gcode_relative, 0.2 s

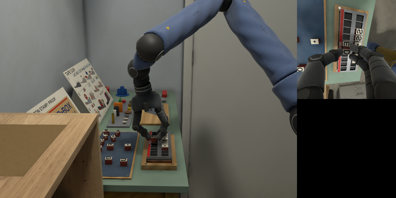R 530 -536 84, -21 -5 -98, -92 35 18, 17, tips 0 -21 176, 15 19 178, -15 19 178. Base. Camera 875 383 523, -32 -90 -29, -94 34 -1

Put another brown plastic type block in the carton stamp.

G91 G1 X0.4 Y-0.3 Z-8.1 A0.0 B0.0 C0.0 S2.4
